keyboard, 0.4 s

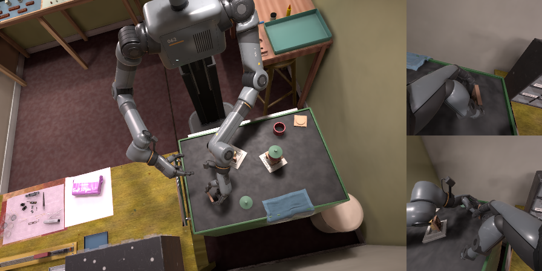R -256 1052 306, 64 71 30, 43 -1 -90, 55, tips 17 -2 124, 28 94 125, 6 44 75, -13 40 67. L -148 1119 174, -63 70 -34, -58 -13 80, 29, tips 17 -13 124, 26 -74 125, 6 -44 74, -13 -40 66. Base. Camera 1167, -15 91 38, 99 17 0

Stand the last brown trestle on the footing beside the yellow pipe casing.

R> x1 L> r1 x17 thumb 1 -5 -1 index -1 6 -1 middle 0 0 -4 ring 0 0 -4
